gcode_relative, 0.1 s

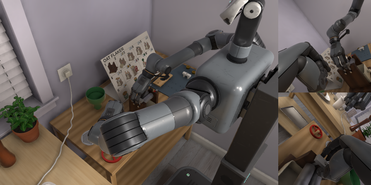R 452 64 162, 19 4 -98, -11 99 2, 27, tips 17 25 124, 25 69 125, 6 68 124, -13 40 64. L 390 247 260, 31 -57 -77, -38 67 -64, 0, tips 23 -44 80, 24 -48 124, 6 -44 75, -13 -40 67. Base. Camera -179 725 1090, 50 -52 -69, -72 -69 0

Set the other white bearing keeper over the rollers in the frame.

T1 G91 G1 X0.0 Y0.0 Z0.0 A0.0 B0.0 C0.0 S27.6
T1 M100 (ring) 0.2 0.2 1.0
